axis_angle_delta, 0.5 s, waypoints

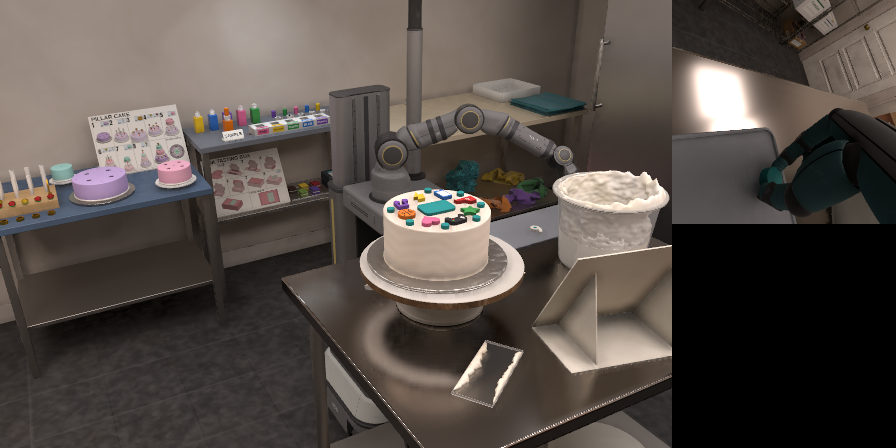R 433 494 19, 10 -16 -98, 83 55 0, 6, tips 13 26 104, 13 52 106, 5 37 58. Base. Camera 1787 -978 895, -83 37 -42, 43 90 -4

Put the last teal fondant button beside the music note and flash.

position: -0.1 0.0 4.2; gripper: 0.0; thumb: 0.1 1.1 -0.3; index: 0.2 -1.1 -0.3; middle: 0.0 0.0 -0.3
